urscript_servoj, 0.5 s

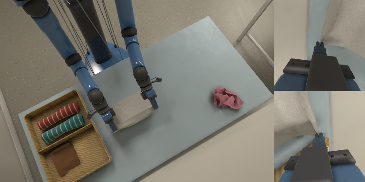R joints -4 17 94 -4 -63 -85, 699 -182 134, 74 0 -67, 67 0 74, 2. L joints -16 20 89 -14 -62 -73, 701 85 127, 75 0 -67, -67 0 -75, 2. Torso joints 674. Base. Camera 932 -107 1318, -29 12 -95, 49 87 -4
servoj([-0.0766, 0.3020, 1.6425, -0.0669, -1.1053, -1.4903]) # right
rq_move(250) # right
servoj([-0.2807, 0.3497, 1.5484, -0.2380, -1.0864, -1.2709]) # left
rq_move(250) # left
set_torso([0.674])
set_base([0.000, 0.000, 0.0000])

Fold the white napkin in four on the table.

servoj([-0.0947, 0.0744, 1.8514, -0.0798, -1.1061, -1.4698]) # right
rq_move(243) # right
servoj([-0.3327, 0.1432, 1.7620, -0.2720, -1.1228, -1.2225]) # left
rq_move(246) # left
set_base([0.000, 0.000, -0.0003])
